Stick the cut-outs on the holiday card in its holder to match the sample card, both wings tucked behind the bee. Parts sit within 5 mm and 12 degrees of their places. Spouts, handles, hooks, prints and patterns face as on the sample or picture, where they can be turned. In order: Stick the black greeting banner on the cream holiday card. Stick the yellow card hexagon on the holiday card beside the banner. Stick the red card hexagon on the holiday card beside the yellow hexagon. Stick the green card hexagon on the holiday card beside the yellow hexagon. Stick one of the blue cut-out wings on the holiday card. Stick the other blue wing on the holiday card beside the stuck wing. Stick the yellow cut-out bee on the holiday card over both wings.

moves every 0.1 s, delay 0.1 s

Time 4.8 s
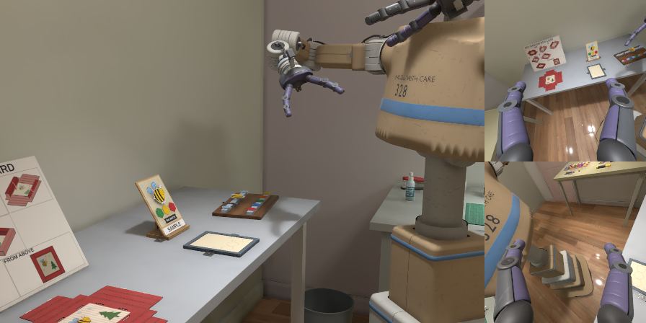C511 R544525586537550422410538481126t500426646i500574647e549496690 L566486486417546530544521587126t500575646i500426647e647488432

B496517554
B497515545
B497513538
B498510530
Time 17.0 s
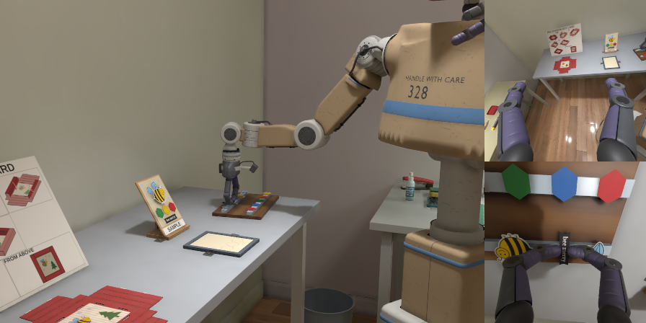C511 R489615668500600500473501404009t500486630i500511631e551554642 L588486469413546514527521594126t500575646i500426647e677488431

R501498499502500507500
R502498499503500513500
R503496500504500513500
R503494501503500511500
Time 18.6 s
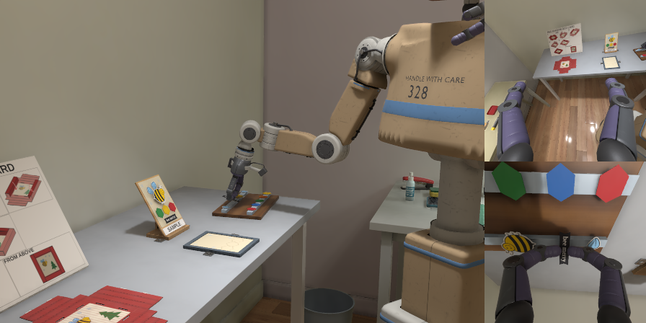C511 R489611667474596509468500405009t500486631i500511631e565564634 L588486469413546514527521594126t500575646i500426647e677488431

R503495487500512505500
R503494483500513507500
R504495479500513508500
R504495477499513508500
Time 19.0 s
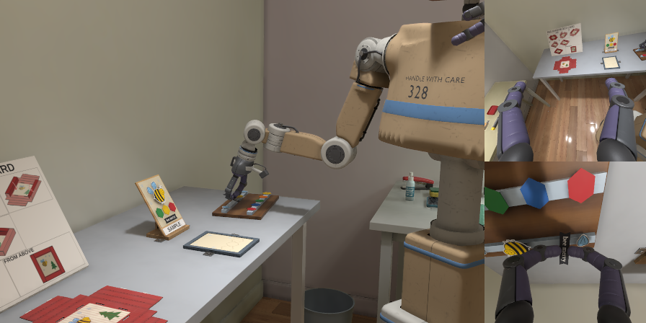C511 R490609660468593515452497413009t500486631i500511631e574567633 L588486469413546514527521594126t500575646i500426647e677488431

R504495475497512508500
R504495473497512509500
R504496473496512509500
R504496473495511509500
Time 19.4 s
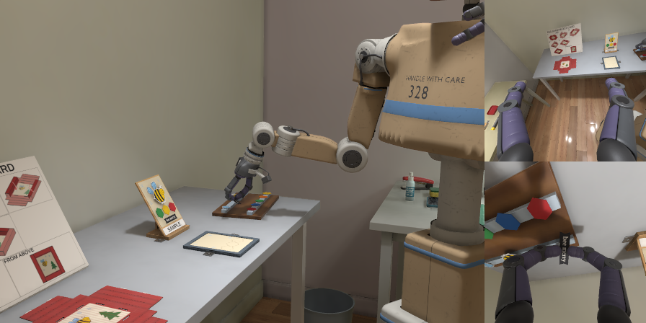C511 R491607650460590519438489422009t500486631i500511631e581568636 L588486469413546514527521594126t500575646i500426647e677488431

R504496472494511509500
R504497472493511510500
R504497473491510510500
R505498473490510509500
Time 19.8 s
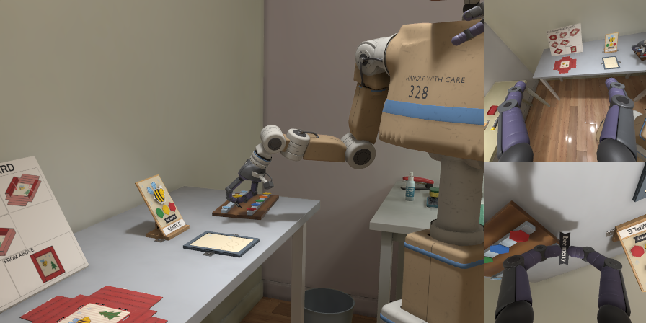C511 R492606638452585520428474435009t500486631i500511631e585566645 L588486469413546514527521594126t500575646i500426647e677488431

R505499472489510507500
R504499473488510505500
R504498473488510503500
R504499473487510500500
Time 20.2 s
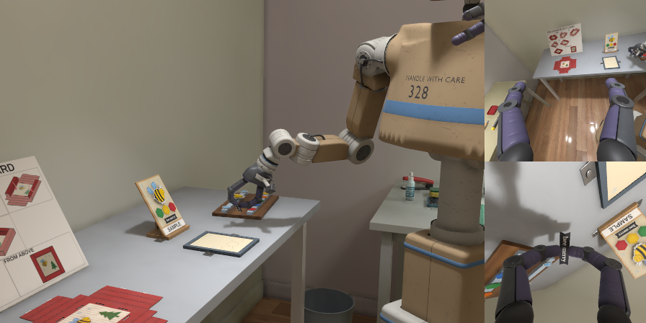C511 R494606626445582515423457452009t500486631i500511631e584564650 L588486469413546514527521594126t500575646i500426647e677488431

R503500473487510497500
R503500473487510494500
R503501474488510491500
R503502473489511490500
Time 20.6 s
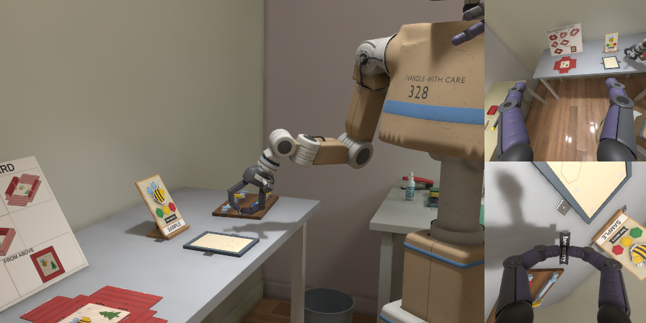C511 R495606613450586507416453474009t500486631i500511631e582566641 L588486469413546514527521594126t500575646i500426647e677488431

R502502473490511490500
R502502474491512489500
R503503474492512489500t500504497i500497498
R503504474494512489500
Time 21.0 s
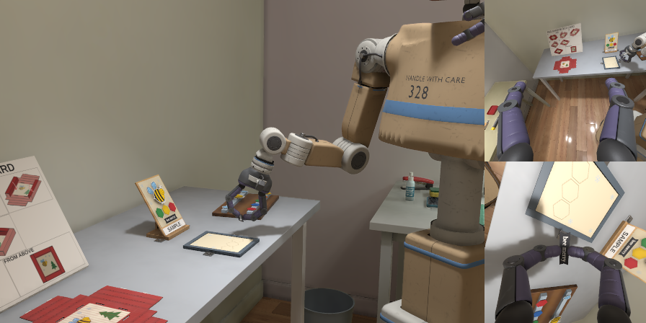C511 R497608599467594500406467499009t500486631i500511631e573567627 L588486469413546514527521594126t500575646i500426647e677488431

R502505475495513488500
R502505476496513488500
R502505479497514489500
R502505483498514489500
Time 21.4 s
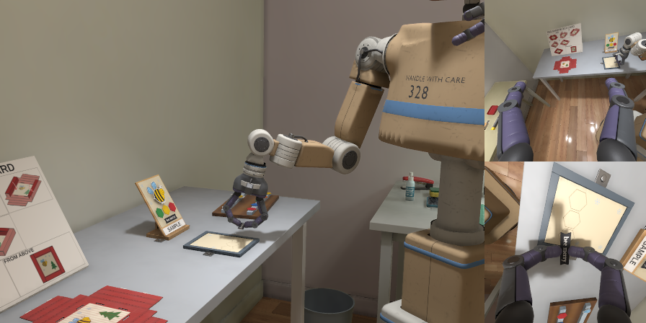C511 R498610589481598499403482517009t500487630i500512631e567565619 L588486469412546514527521594126t500575646i500426647e677488431

R501505487499512490500
R501505490500511491500
R501505493501508494500t500502499
R501504497501505496500
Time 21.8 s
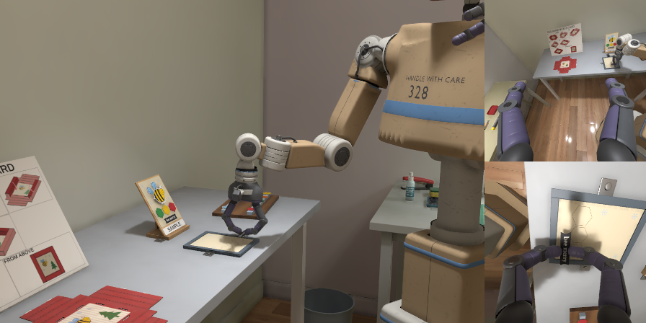C511 R499613582497600500407497535009t500487629i500512631e560562611 L588486469412546514527521594126t500575646i500426647e677488431

hold
R500499501
hold
hold
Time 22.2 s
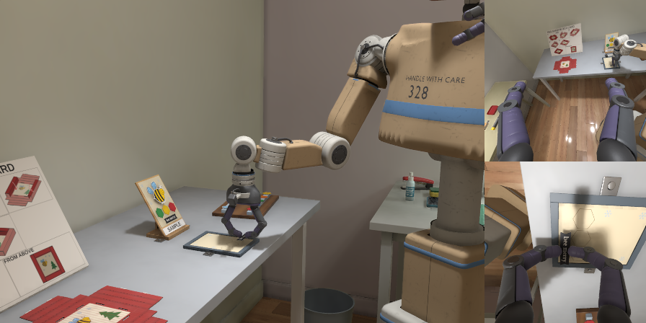C511 R499614581500600501408500540009t500487630i500512631e558560609 L588486469412546514527521594126t500575646i500426647e677488431

hold
hold
hold
R500500502
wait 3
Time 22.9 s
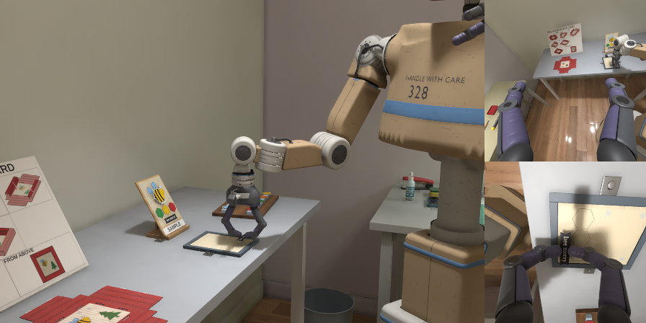C511 R498615582500600501408500539009t500487630i500512631e558560609 L588486469412546514527521594126t500575646i500426647e677488431

R500501500
R500503498
R499503496
R499502496
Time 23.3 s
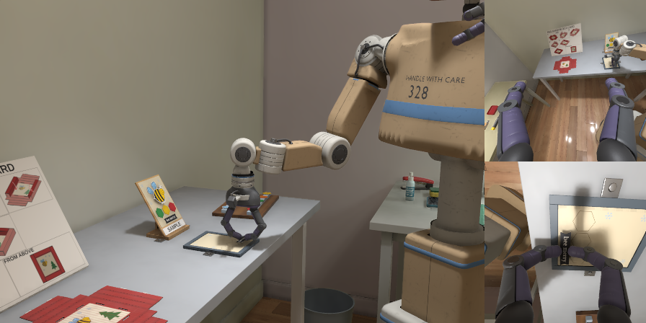C511 R498616580500600501408500539009t500487630i500512631e558560608 L588486469412546514527521594126t500575646i500426647e677488431

R499501498
hold
hold
hold
R499501500498501496500
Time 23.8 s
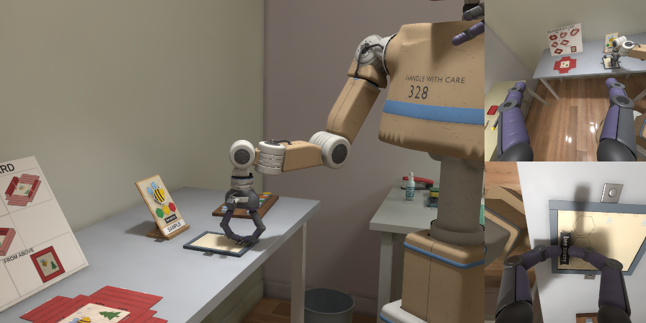C511 R498617579500600501408500540009t500487630i500512631e558560607 L588486469412546514527521594126t500575646i500426647e677488431

R498502498496501493500
R499503497497500494500
R500503500
R501503501500500500500
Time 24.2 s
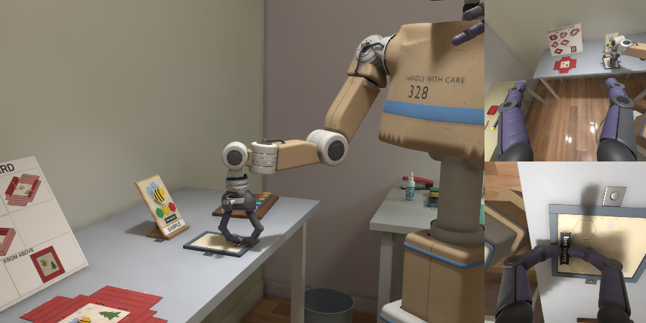C511 R497618578508600497409508540009t500487630i500512631e555557603 L588486469413546514527521594126t500575646i500426647e677488431

R501503502
hold
R501501501
hold
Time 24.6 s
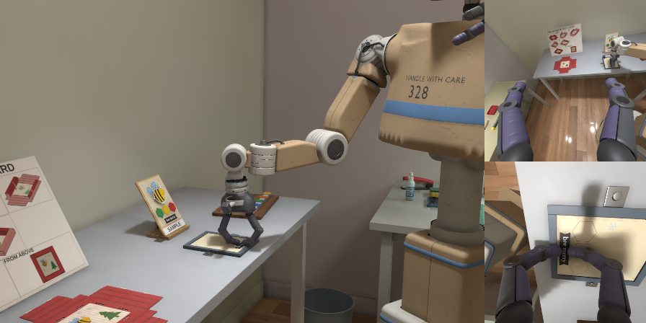C511 R497619578507600497409508540008t500487630i500511630e555557603 L589486469412546514527521594126t500575646i500426647e677488431

hold
Rt500502500
Rt500501500i500499500
Rt500499500i500501500
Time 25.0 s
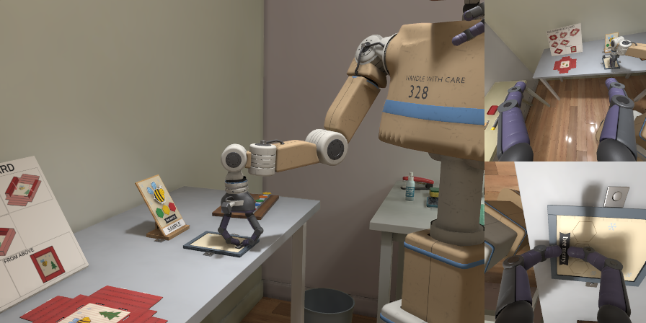C511 R497619578507600497409508540008t500486630i500511630e555557603 L588486469412546514527521594126t500575646i500426647e677488431

Rt500497499i500504500
Rt500494500i500506500
hold
Ri500506502
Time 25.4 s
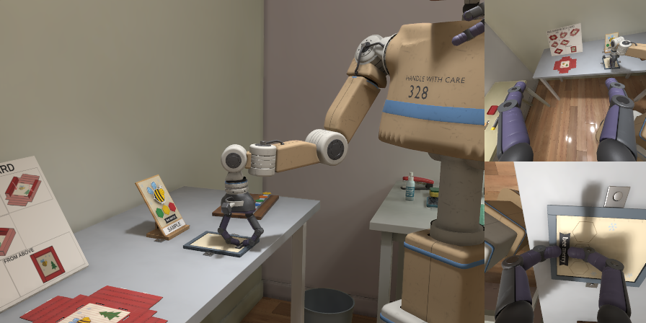C511 R497619578507600497409508540009t500486628i500511628e555557603 L588486469413546514527521594126t500575646i500426647e677488431

Rt500495502i500505502
Rt500496501
Rt500497501i500503502
hold
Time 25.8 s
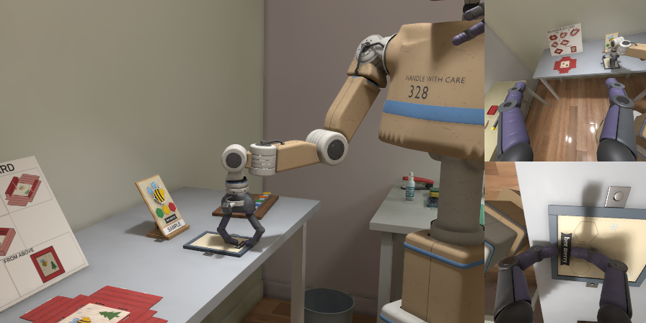C511 R497619578508600497409508540020t500480629i500516629e555557603 L589486469412546514527521594126t500575646i500426647e677488431

hold
R500499502t500490502i500512502
R501498502t500489502i500514502
R501495502t500490501i500514501
R500492502i500510501
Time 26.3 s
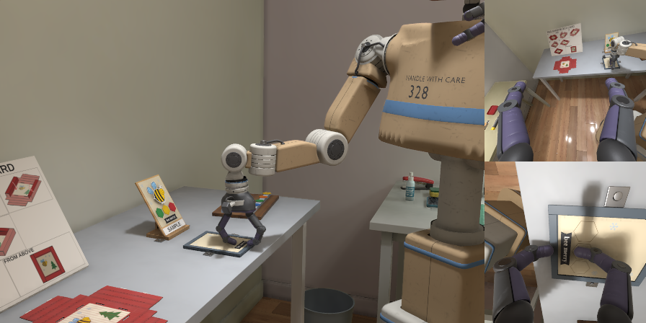C511 R498619578508600497409508540039t500470631i500525631e555557603 L588486469412546514527521594126t500575646i500426647e677488431

R500491502500499501500t500503499i500502500
R501492503499497502500t500506499i500496500
R502493506499495503500i500494499
R502493508499492505500
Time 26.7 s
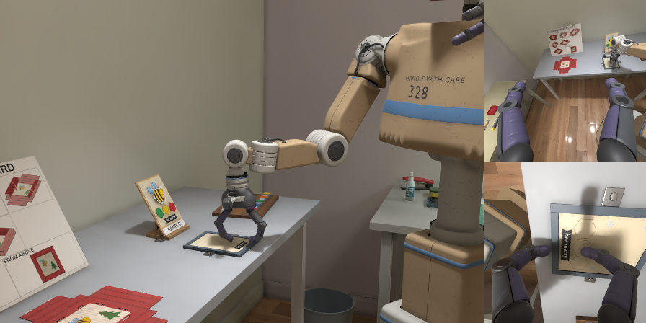C511 R497616579506600497408507538042t500471630i500530631e556558605 L588486469412546514527521594126t500575646i500426647e677488431

R502493511499489506500i500498500
R504493513499487508500i500499500
R504493515500485509500
R504493517501485509500
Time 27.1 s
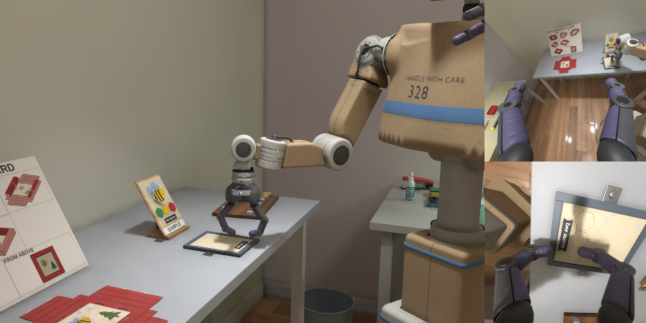C511 R498613583497600496403498524036t500474630i500526631e561562610 L588486469413546515527521594126t500575646i500426647e677488431

R505493520502485509500
R505493522502485509500
R505493524503485509500
R506493526504485509500
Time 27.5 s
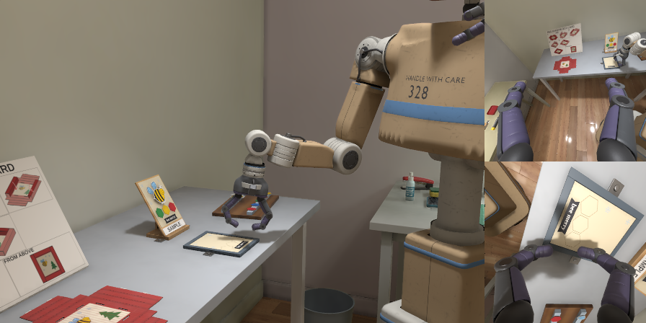C511 R500610592482598496402482497035t500474630i500526631e571567621 L588486469413546515527521594126t500575646i500426647e677488431

R507494527506486509500
R506494528507486509500
R506494528507486508500
R506495527508486508500
